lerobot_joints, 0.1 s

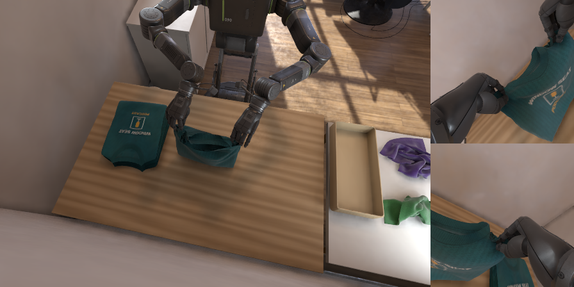R joints 101 21 -98 73 -135 68 -102, 698 -123 274, 32 -8 -95, 92 -23 33, 0, tips 15 41 125, 21 53 126, 1 50 126, -13 47 121, -28 49 109. L joints 86 29 -75 72 60 -48 26, 698 109 269, 30 -12 -94, -88 36 -33, 0, tips 22 -51 121, 22 -66 127, 4 -44 125, -12 -56 122, -32 -65 113. Torso joints 310. Base. Camera 1080 109 1070, -39 -9 -92, -20 98 -1
{"right_j1.pos": 100.5, "right_j2.pos": 20.7, "right_j3.pos": -98.5, "right_j4.pos": 72.6, "right_j5.pos": -134.9, "right_j6.pos": 68.3, "right_j7.pos": -102.1, "right_grip.pos": 0, "right_thumb_x.pos": 15.3, "right_thumb_y.pos": 40.6, "right_thumb_z.pos": 124.9, "right_index_x.pos": 21.4, "right_index_y.pos": 53.0, "right_index_z.pos": 126.4, "right_middle_x.pos": 1.3, "right_middle_y.pos": 50.4, "right_middle_z.pos": 126.0, "right_ring_x.pos": -12.7, "right_ring_y.pos": 47.0, "right_ring_z.pos": 121.4, "right_little_x.pos": -27.8, "right_little_y.pos": 49.0, "right_little_z.pos": 109.3, "left_j1.pos": 86.4, "left_j2.pos": 29.2, "left_j3.pos": -74.7, "left_j4.pos": 72.1, "left_j5.pos": 59.7, "left_j6.pos": -48.1, "left_j7.pos": 26.1, "left_grip.pos": 0, "left_thumb_x.pos": 21.5, "left_thumb_y.pos": -50.8, "left_thumb_z.pos": 120.6, "left_index_x.pos": 21.9, "left_index_y.pos": -66.1, "left_index_z.pos": 126.6, "left_middle_x.pos": 4.4, "left_middle_y.pos": -44.3, "left_middle_z.pos": 124.6, "left_ring_x.pos": -12.2, "left_ring_y.pos": -56.5, "left_ring_z.pos": 121.9, "left_little_x.pos": -31.6, "left_little_y.pos": -65.5, "left_little_z.pos": 112.8, "t1.pos": 310.4, "forward.pos": 0.0, "left.pos": 0.0, "turn_left.pos": 0.0}

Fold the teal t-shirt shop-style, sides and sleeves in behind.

{"right_j1.pos": 101.2, "right_j2.pos": 24.9, "right_j3.pos": -99.3, "right_j4.pos": 84.1, "right_j5.pos": -137.7, "right_j6.pos": 73.2, "right_j7.pos": -96.0, "right_grip.pos": 0, "right_thumb_x.pos": 20.0, "right_thumb_y.pos": 78.6, "right_thumb_z.pos": 104.0, "right_index_x.pos": 18.6, "right_index_y.pos": 27.6, "right_index_z.pos": 114.2, "right_middle_x.pos": 4.7, "right_middle_y.pos": 39.4, "right_middle_z.pos": 119.9, "right_ring_x.pos": -12.6, "right_ring_y.pos": 47.1, "right_ring_z.pos": 121.2, "right_little_x.pos": -27.8, "right_little_y.pos": 49.7, "right_little_z.pos": 109.3, "left_j1.pos": 84.3, "left_j2.pos": 34.6, "left_j3.pos": -74.3, "left_j4.pos": 84.0, "left_j5.pos": 54.4, "left_j6.pos": -49.8, "left_j7.pos": 33.3, "left_grip.pos": 0, "left_thumb_x.pos": 16.9, "left_thumb_y.pos": -55.3, "left_thumb_z.pos": 117.9, "left_index_x.pos": 20.9, "left_index_y.pos": -52.0, "left_index_z.pos": 122.5, "left_middle_x.pos": 4.7, "left_middle_y.pos": -42.1, "left_middle_z.pos": 123.1, "left_ring_x.pos": -12.2, "left_ring_y.pos": -56.4, "left_ring_z.pos": 121.9, "left_little_x.pos": -31.4, "left_little_y.pos": -65.4, "left_little_z.pos": 112.8, "t1.pos": 310.4, "forward.pos": -0.3, "left.pos": 0.0, "turn_left.pos": 0.0}
